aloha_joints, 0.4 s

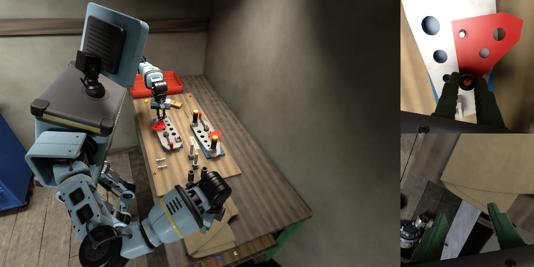R joints 108 61 -71 90 -91 106 -120, 508 -415 204, 0 0 -100, 52 86 0, 52. L joints 101 76 -83 143 -94 90 -26, 307 300 101, 0 0 -100, -100 4 0, 21. Torso joints 451. Base. Camera 401 -733 903, 11 74 -67, 99 -8 9
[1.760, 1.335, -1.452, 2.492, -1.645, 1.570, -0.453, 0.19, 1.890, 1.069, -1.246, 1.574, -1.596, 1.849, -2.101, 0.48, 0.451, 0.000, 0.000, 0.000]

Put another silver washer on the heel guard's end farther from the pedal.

[1.714, 1.336, -1.477, 2.489, -1.707, 1.536, -0.455, 0.00, 1.890, 1.070, -1.246, 1.574, -1.595, 1.849, -2.101, 0.48, 0.451, 0.000, 0.000, 0.000]
